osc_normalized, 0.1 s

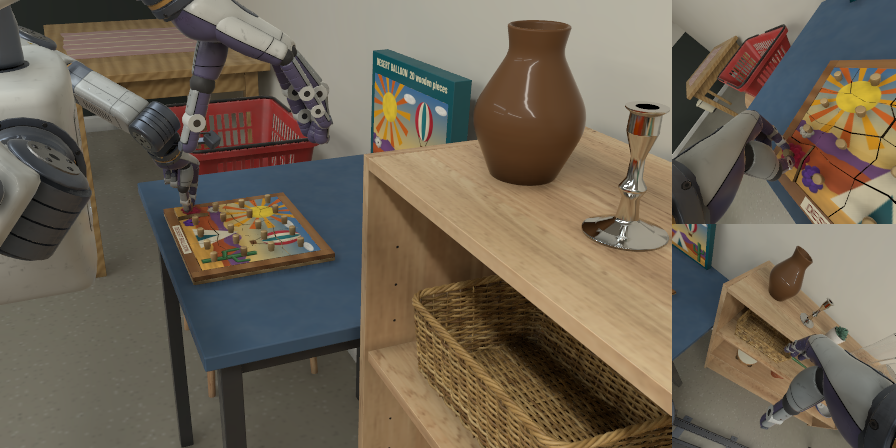R 278 -333 419, 0 0 -100, 100 0 0, 96, tips 15 -12 123, 21 106 124, 4 106 125, -13 107 122, -28 104 102. L 340 422 40, 0 0 -100, -48 -88 0, 1, tips 15 -36 124, 16 -58 125, 7 -45 63, -10 -42 56, -22 -42 51. Camera 108 -967 624, 34 84 -42, 93 -37 0

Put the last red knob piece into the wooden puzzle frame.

[0.000, 0.000, 0.000, 0.000, 0.000, 0.000, -1.00, 0.000, 0.000, 0.000, 0.000, 0.000, 0.000, 0.000, 0.000, 0.000, 0.000, 0.000, 0.000, 0.000, 0.000, 0.000, 0.001, 0.000, -0.015, 0.000, 0.000, 0.000, 1.00, 0.000, 0.000, 0.000, 0.000, 0.000, 0.000, 0.000, 0.000, 0.000, 0.000, 0.000, 0.000, 0.000, 0.000, 0.000]
